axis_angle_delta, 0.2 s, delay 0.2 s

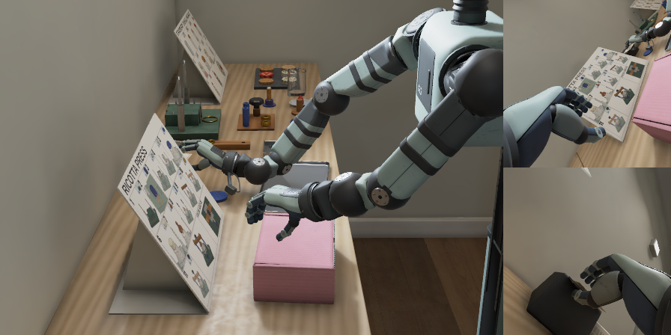R 677 -315 929, 89 -19 -41, 40 -8 91, 23, tips 12 22 105, 18 57 105, 3 57 105, -10 57 103. L 443 273 1044, 39 -27 -88, -72 51 -47, 40, tips 13 -13 105, 17 -65 106, 4 -66 105, -10 -66 102. Base. Camera 432 1427 1638, 3 -92 -39, -100 -3 -2

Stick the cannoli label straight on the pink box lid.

right position: 0.2 0.0 -0.2; rotation: -0.12 0.63 -0.77 0.3; gripper: 1.4; thumb: 0.0 0.6 0.0; index: 0.0 -0.6 0.0; middle: 0.0 -0.4 0.0; ring: 0.0 -0.7 0.0
left position: 0.1 0.0 0.0; rotation: -0.04 1.00 0.03 0.1; gripper: 4.0; thumb: 0.0 0.0 0.0; index: 0.0 0.0 0.0; ring: 0.0 0.0 0.0
base: 0.0 0.0 0.0
